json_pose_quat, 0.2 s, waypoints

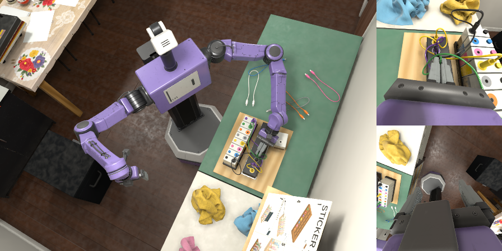R 439 -419 1210, 0 0 -100, -36 -93 0, 94. L 577 163 913, 30 -73 -62, -93 -38 -1, 6. Base. Camera 901 -167 2490, -39 6 -92, 51 84 -17
{"right": {"position": [0.439, -0.419, 1.210], "rotation": [0.001, -0.983, 0.183, -0.001], "gripper": 0.094}, "left": {"position": [0.577, 0.163, 0.913], "rotation": [0.241, 0.745, -0.504, 0.364], "gripper": 0.006}, "base": [0.000, 0.000, 0.000]}

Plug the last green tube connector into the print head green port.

{"right": {"position": [0.441, -0.419, 1.209], "rotation": [-0.002, -0.984, 0.178, 0.001]}, "left": {"position": [0.580, 0.163, 0.911], "rotation": [0.237, 0.746, -0.504, 0.365], "gripper": 0.021}}
